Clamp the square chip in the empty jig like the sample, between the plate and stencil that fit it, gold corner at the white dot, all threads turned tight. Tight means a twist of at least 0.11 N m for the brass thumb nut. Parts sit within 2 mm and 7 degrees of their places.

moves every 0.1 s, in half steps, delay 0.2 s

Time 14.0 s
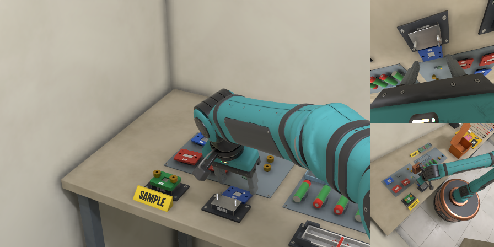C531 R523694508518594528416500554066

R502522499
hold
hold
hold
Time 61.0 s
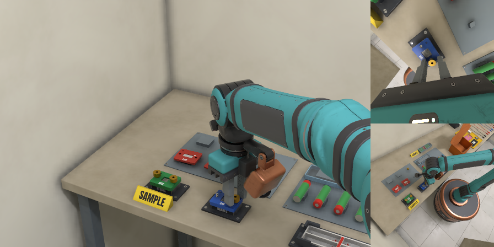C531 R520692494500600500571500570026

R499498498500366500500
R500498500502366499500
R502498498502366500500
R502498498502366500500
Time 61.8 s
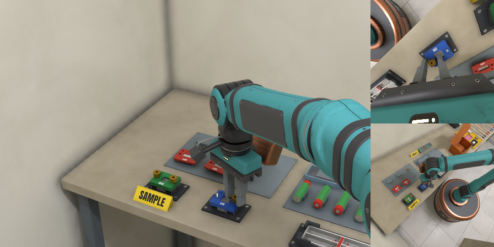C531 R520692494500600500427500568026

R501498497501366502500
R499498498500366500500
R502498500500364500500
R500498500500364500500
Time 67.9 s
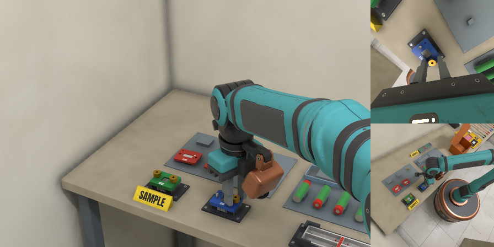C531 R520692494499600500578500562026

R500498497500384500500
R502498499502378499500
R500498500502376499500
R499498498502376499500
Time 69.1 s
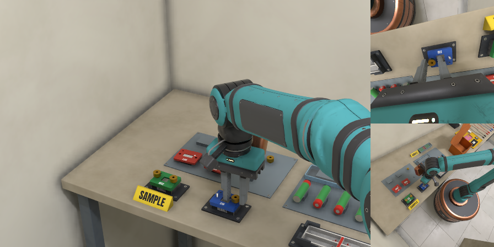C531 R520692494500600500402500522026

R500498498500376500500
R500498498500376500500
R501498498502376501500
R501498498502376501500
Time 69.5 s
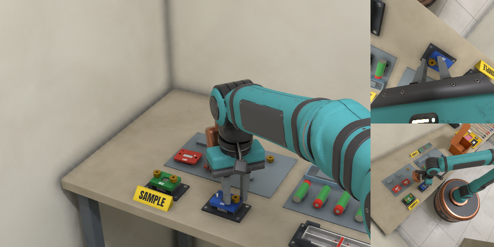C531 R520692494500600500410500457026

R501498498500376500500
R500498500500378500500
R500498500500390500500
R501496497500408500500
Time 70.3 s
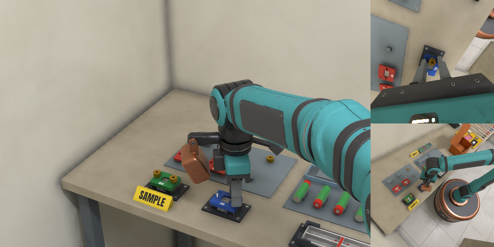C531 R520692494500600500506500400026

hold
R500498498500516500482
R500498498500536500500
R500498498500572500500
R500498500500602500500
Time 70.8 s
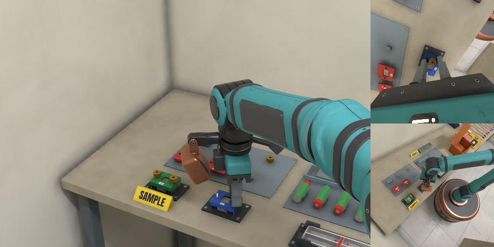C531 R520692494500600500501500400017

R500498500500624500500
R500498500500630500500
R500498500500632500500
R500498500500632500500
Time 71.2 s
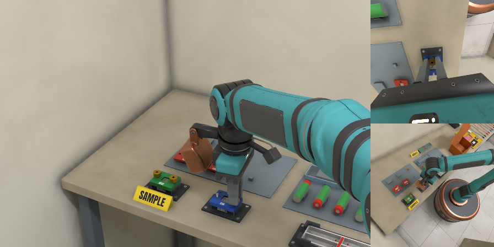C531 R520692494500600500435500424016

R501498498500634500500
R501498498500634500500
R501498498502634501500
R500498498500632500500
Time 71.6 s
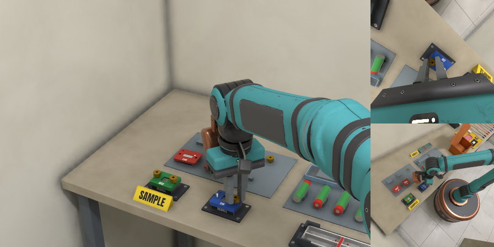C531 R520692494500600499401500485016

R500498498500632500500
R499498498500632500500
R499498498500634500500
R499498499500634500500
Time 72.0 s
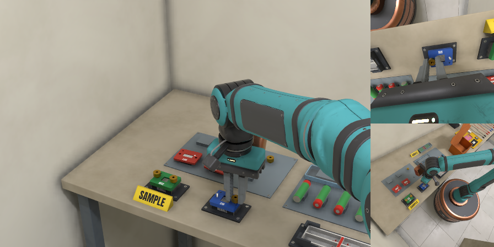C531 R520692494500600500427500569016

R500498500500634500500
R500498500500630500500
R500498500500616500500
R500498500500596500500
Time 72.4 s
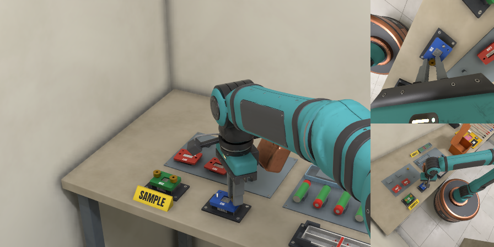C531 R520692494500600500489500599017

R500498500500562500500
hold
hold
hold
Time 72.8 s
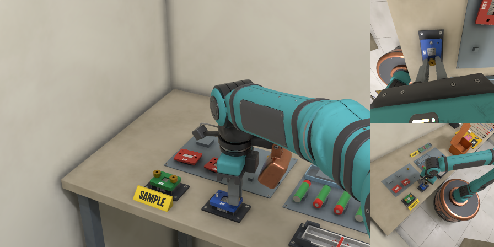C531 R520692494500600500541500591017

hold
R502498499500514500500
R502498499500526500500
R502498499500536500500
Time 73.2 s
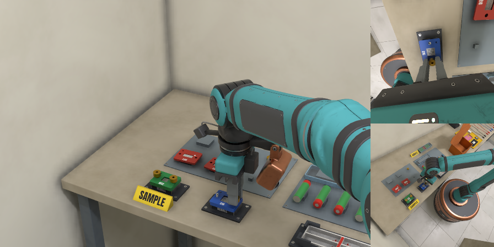C531 R520692494500600500544500590017

R499498498500536500500
R500498500500526500500
hold
hold
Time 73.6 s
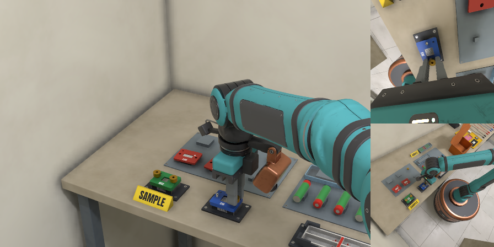C531 R520692494500600500560500580017

hold
R502498499500500500513
hold
hold
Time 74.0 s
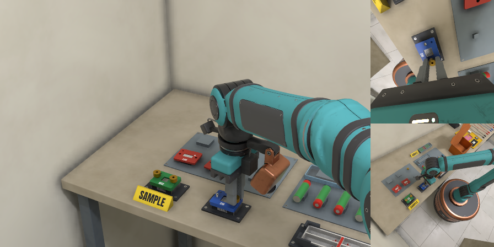C531 R520692494500600500562500579020

hold
R500496497
R500482497500494500500
R500468500500484500500
R506464508501462502500
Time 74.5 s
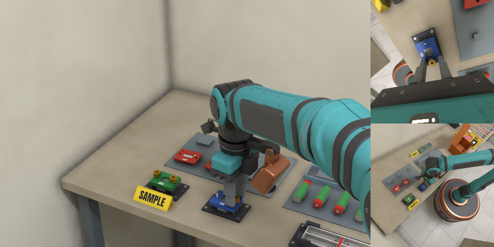C531 R520691494500600499560500580030

R513468521501440502500
R523478540500422500500
R533486555502414499500
R539494567502412499500
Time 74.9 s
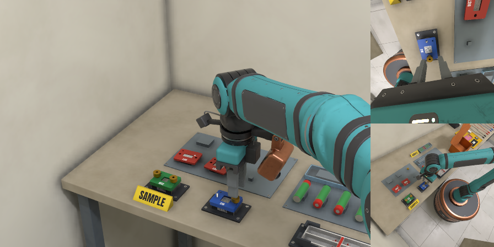C531 R521686497500600500534501594030

R539498569502412500500
R541498571500412500500
R542498573500410500500
R543498572502410500500
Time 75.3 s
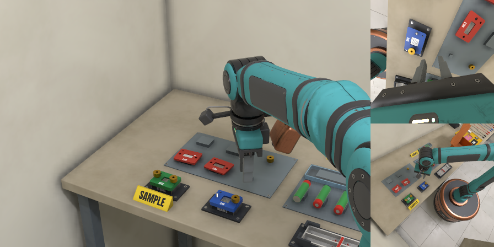C531 R529685511500600499474501596030

R543498572503410499500
R541498573503410499500
R542498573501410498500
R539500572500412500500
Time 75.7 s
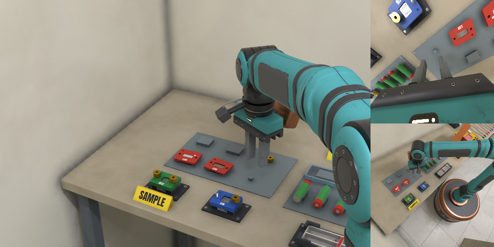C531 R536685523500600500432500573030

R539506567500414500500
R532518556501424502500
R525528541503436501500
R515534523502456499500
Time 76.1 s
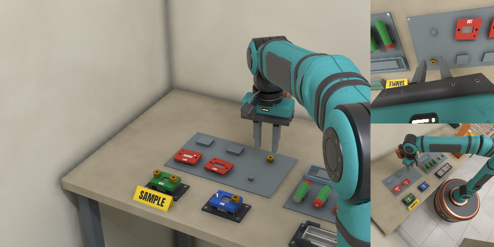C531 R542687535500600499404500529030

R506532509502474500500
R500522502
R500510498500496500500
hold
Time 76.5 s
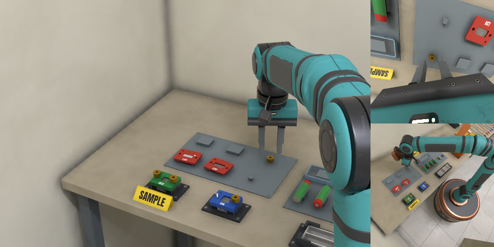C531 R544693538500600500400500509030

hold
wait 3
R500510498
R500522500
R500528500
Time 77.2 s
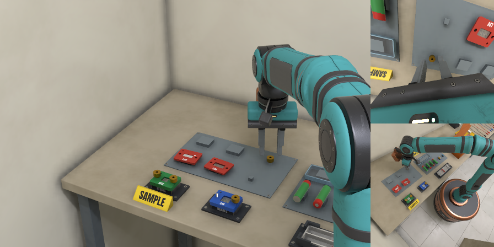C531 R544694538500600500400500508030

R500522498
R500512498
hold
hold
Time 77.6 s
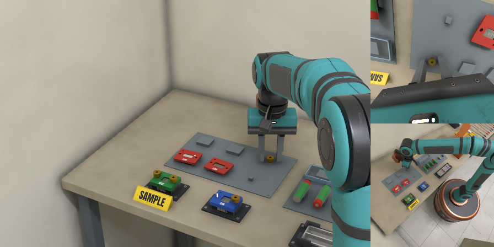C531 R544698538500600500400500508030

hold
R500498498500500500479
hold
hold
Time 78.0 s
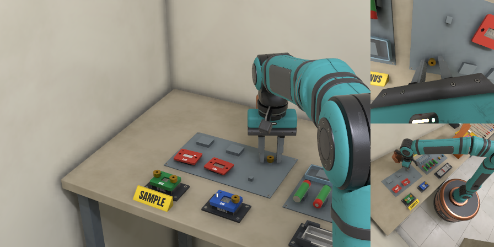C531 R544698538500600500400500508017

hold
R500494498
R500478498502494500500
R500458496502486500500
R495440492500466500500
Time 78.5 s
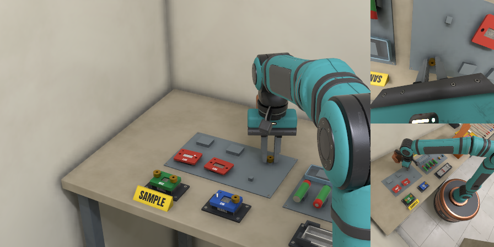C531 R544697538500600500400500506016

R487434485500446500500
R474446470500424500500
R460462454500412500500
R451480442500406500500
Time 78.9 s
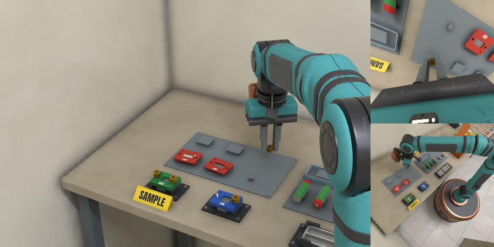C531 R542687535500600500404500472016

R447492437500406500500
R444496435500404500500
R444498435500404500500
R444498434499404501500
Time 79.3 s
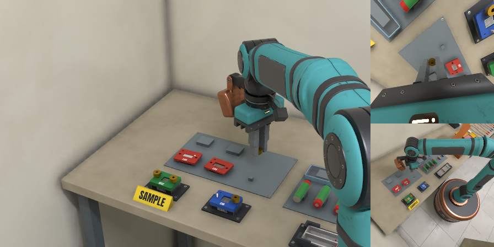C531 R532685525500600500436501423016

R445498434498406501500
R444496435498406501500
R444498435500404500500
R443498436500404502500
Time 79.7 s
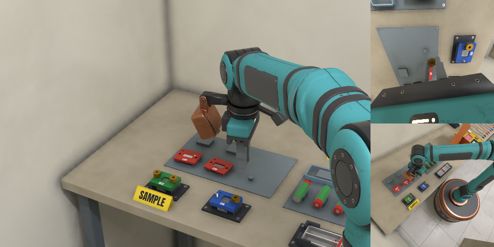C531 R523685515500600500481500402016

R445500436500406502500
R450502442500412502500
R459508450498420499500
R472518467498440499500
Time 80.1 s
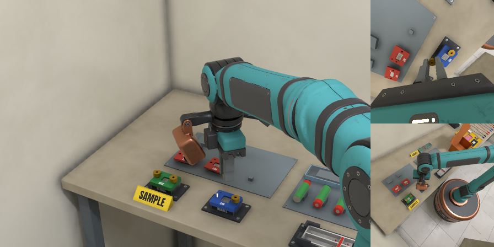C531 R514686504500600501538501408016

R487522482500460500500
R496518492499480502500
hold
R501500498500498500500
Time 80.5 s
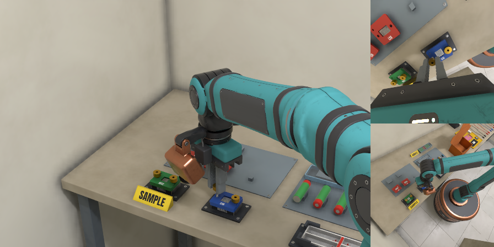C531 R510690500500600500564500423016

hold
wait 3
R501502498
R501506498
R501510498
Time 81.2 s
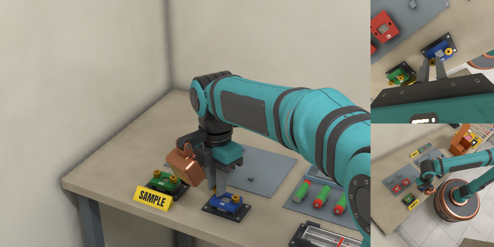C531 R510690500500600500564500423016

R501510498500502500500
R501506498500514500500
R501502498500534500500
R500500500500570500500
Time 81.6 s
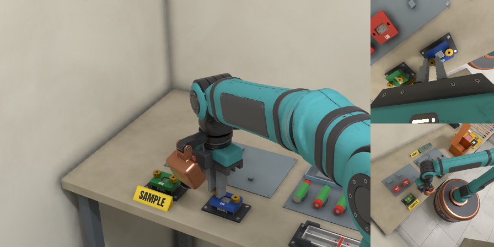C531 R510692500500600500563500423016

R500500500500602500500
R501500498500622500500
R501500498500628500500
R500500498500630500500
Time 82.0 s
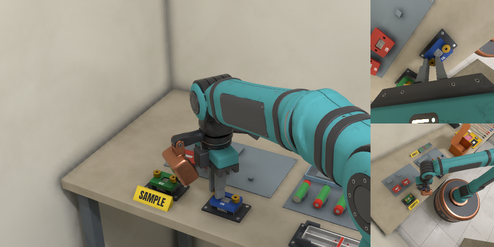C531 R510692500500600500524500403016

R502500498500632500500
R501500498500632500500
R502500499500632500500
R502500499500632500500
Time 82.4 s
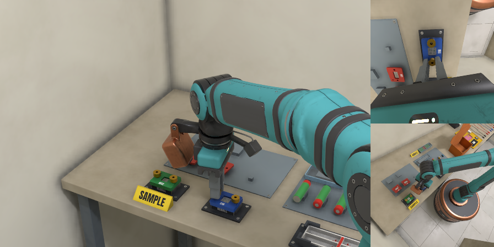C531 R510692500500600500440500420016

R501500498500632500500
R501500498500630500500
R501500498500630500500
R500500498500632500500
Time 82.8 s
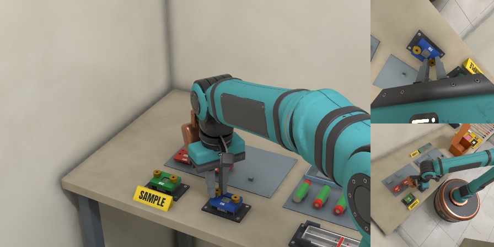C531 R510692500500600500402500478016

R500500498500632500500
R499500498500632500500
R499500498500630500500
R499500498500630500500
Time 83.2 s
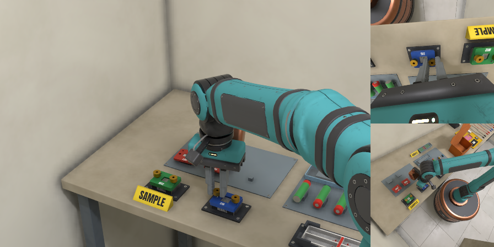C531 R510692500500600500422500562016

R500500497499632502500
R499500497499632502500
R501500498500632500500
R500500498498630500500
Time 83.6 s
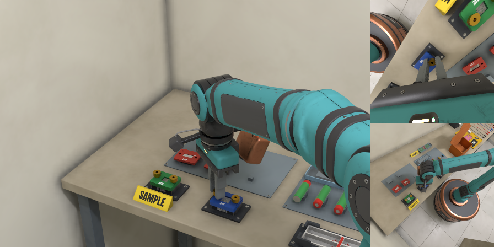C531 R510692500500600500480500598016

R500500498498628500500
R499500498500614500500
R500498500500594500500
R500498500500560500500
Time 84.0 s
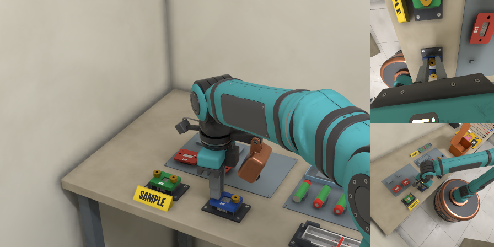C531 R510692500500600500562500579016

R500498500500530500500
hold
hold
hold
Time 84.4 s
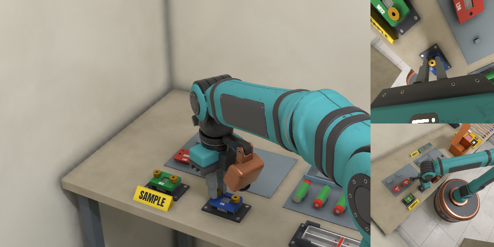C531 R510692500500600500580500559016

R500498500500484500510
R500498500500464500500
R500498500500426500500
R500498497500396500500
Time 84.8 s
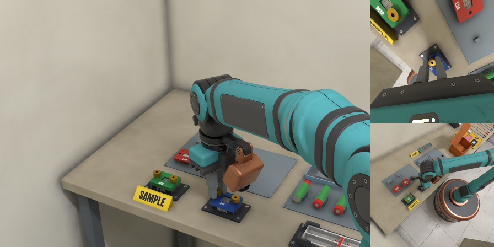C531 R510692500500600500578500563026

R500498497501374501500
R501498497501368502500
R501498497500366500500
R502498498500364500500
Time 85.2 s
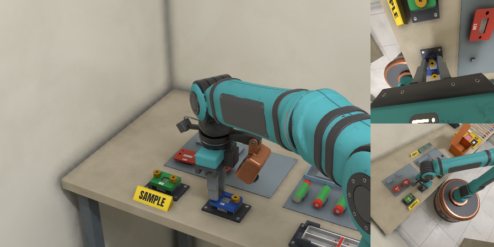C531 R510692500500600500516500599026

R500498498500364500500
R501498498502364501500
R501498498502366501500
R501498498502366501500
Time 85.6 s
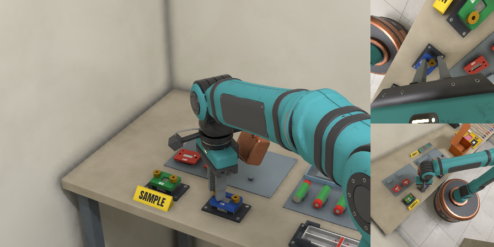C531 R510692500500600500438500578026

R502498499500366500500
R502498499500364500500
R501498498500364500500
R500496498500364502500
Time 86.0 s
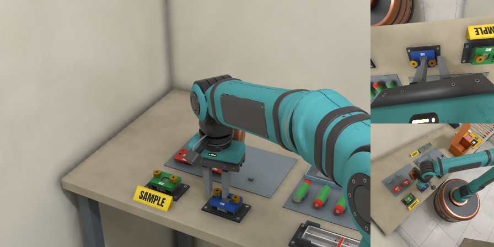C531 R510692500500600500402500518026

R500496498502366502500
R501498498502366501500
R501498498502366501500
R501498499500366500500
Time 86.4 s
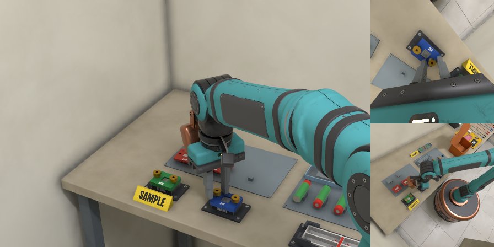C531 R510692500500600500427500432026

R500498500500366500500
R502498499500364500500
R500498500500364500500
R502498498500364500500
